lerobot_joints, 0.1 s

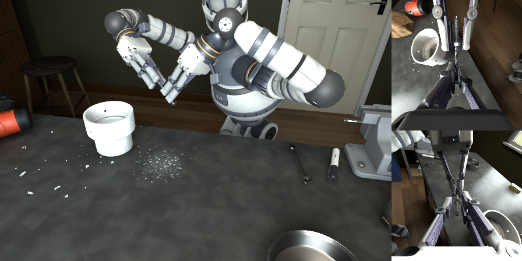R joints 143 15 82 75 -21 -52 111, 431 144 163, -11 86 -50, 92 28 28, 20. L joints 154 66 90 113 -67 -79 -23, 419 205 141, 47 -40 -79, -88 -31 -36, 5. Torso joints 369. Camera 738 812 460, -46 -70 -54, -84 55 0
{"right_j1.pos": 142.9, "right_j2.pos": 15.4, "right_j3.pos": 81.9, "right_j4.pos": 75.4, "right_j5.pos": -20.7, "right_j6.pos": -51.5, "right_j7.pos": 111.0, "right_grip.pos": 17, "left_j1.pos": 153.9, "left_j2.pos": 66.0, "left_j3.pos": 90.5, "left_j4.pos": 113.0, "left_j5.pos": -66.9, "left_j6.pos": -79.3, "left_j7.pos": -23.0, "left_grip.pos": 4, "t1.pos": 369.3}

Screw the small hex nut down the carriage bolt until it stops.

{"right_j1.pos": 138.8, "right_j2.pos": 15.6, "right_j3.pos": 88.8, "right_j4.pos": 75.2, "right_j5.pos": -29.2, "right_j6.pos": -53.7, "right_j7.pos": 84.2, "right_grip.pos": 17, "left_j1.pos": 154.0, "left_j2.pos": 65.9, "left_j3.pos": 90.5, "left_j4.pos": 112.9, "left_j5.pos": -66.9, "left_j6.pos": -79.4, "left_j7.pos": -23.0, "left_grip.pos": 0, "t1.pos": 369.0}
